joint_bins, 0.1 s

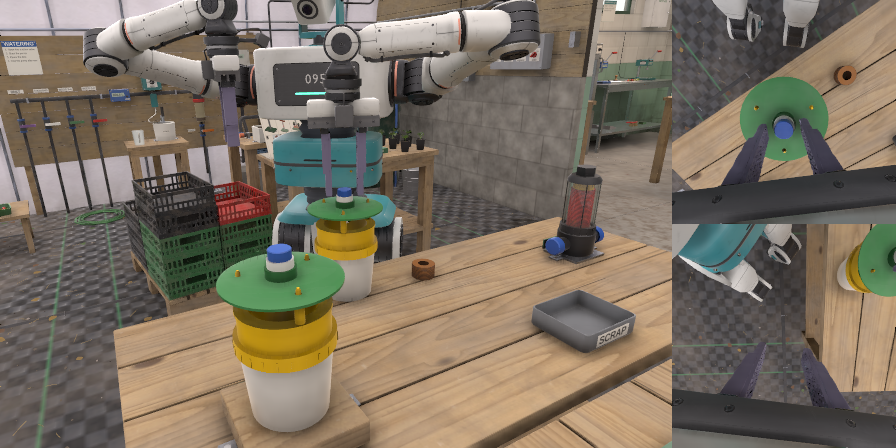R joints 110 43 -76 126 -61 103 -32, 301 -150 303, 0 0 -100, 87 50 0, 54. L joints 111 34 -98 115 -73 86 -86, 379 109 221, 0 0 -100, -26 97 0, 48. Torso joints 355. Base. Camera 1212 280 452, -92 -21 -34, -21 98 -3

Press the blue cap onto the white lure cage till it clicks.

128 128 128 128 128 128 128 107 130 128 130 127 131 131 127 96 128 128 128 128
